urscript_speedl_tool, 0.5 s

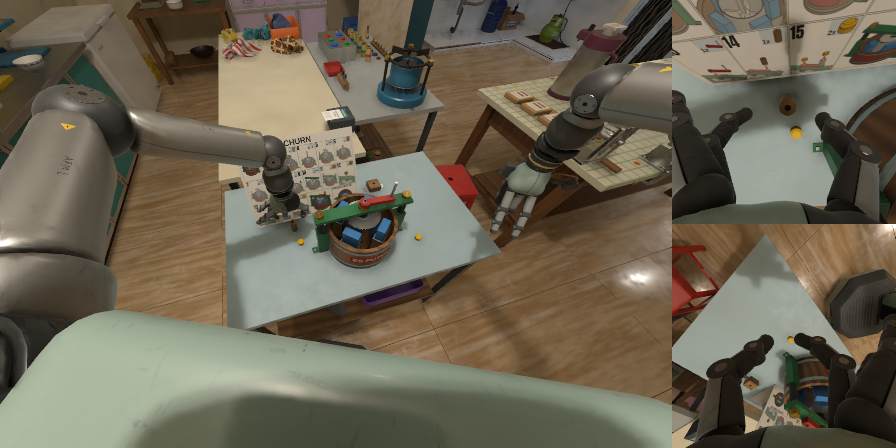R 454 487 391, 1 100 0, -33 0 -94, 23, tips 0 -21 145, 23 102 129, 0 20 147, -23 101 131. L -166 643 469, -6 98 19, 99 4 11, 74, tips 0 47 144, 23 -102 129, 0 -45 147, -23 -102 129. Base. Camera 736, 0 83 56, 100 0 0

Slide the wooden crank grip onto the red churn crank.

speedl(in_tool([0.000, 0.000, 0.000, 0.00, 0.00, 0.00]), a=5) # right
rq_move(206) # right
set_thumb([0.000, 0.000, 0.000]) # right
set_index([0.000, 0.000, 0.000]) # right
set_middle([0.000, 0.000, 0.000]) # right
set_ring([0.000, 0.000, 0.000]) # right
speedl(in_tool([-0.004, 0.002, 0.019, 0.00, 0.00, 0.00]), a=5) # left
rq_move(105) # left
set_thumb([0.000, 0.000, 0.000]) # left
set_index([0.000, 0.000, 0.000]) # left
set_middle([0.000, 0.000, 0.000]) # left
set_ring([0.000, 0.000, 0.000]) # left
set_base([0.000, 0.000, 0.000])
